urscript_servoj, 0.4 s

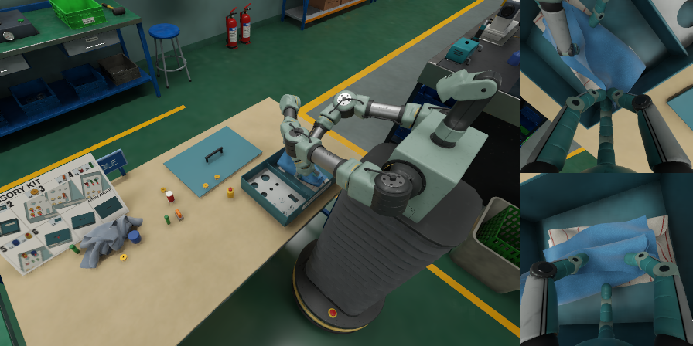R joints 83 -10 -126 83 -128 104 109, 423 -20 57, 9 -51 -86, -69 59 -42, 60, tips 0 -38 147, 33 19 147, -32 19 147. L joints 76 -3 -85 47 -128 108 89, 551 -41 130, -20 -7 -98, 26 96 -12, 0, tips 0 10 148, 6 -5 148, -5 -3 148. Torso joints 457. Base. Camera 18 794 1062, 42 -48 -77, -70 -71 5
servoj([1.4557, -0.1752, -2.1984, 1.4468, -2.2256, 1.8071, 1.9001]) # right
rq_move(148) # right
set_thumb([0.000, -0.038, 0.147]) # right
set_index([0.033, 0.019, 0.147]) # right
set_middle([-0.032, 0.019, 0.147]) # right
servoj([1.3262, -0.0513, -1.4795, 0.8249, -2.2306, 1.8896, 1.5592]) # left
rq_move(255) # left
set_thumb([0.000, 0.010, 0.148]) # left
set_index([0.006, -0.005, 0.148]) # left
set_middle([-0.005, -0.003, 0.148]) # left
set_torso([0.457])
set_base([0.000, 0.000, 0.0000])

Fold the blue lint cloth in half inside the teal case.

servoj([1.4644, -0.1362, -2.2034, 1.5001, -2.2385, 1.7970, 1.9222]) # right
servoj([1.3267, -0.0514, -1.4793, 0.8249, -2.2300, 1.8905, 1.5587]) # left
rq_move(245) # left
set_thumb([0.000, -0.005, 0.140]) # left
set_index([-0.011, 0.006, 0.136]) # left
set_middle([0.012, 0.007, 0.136]) # left
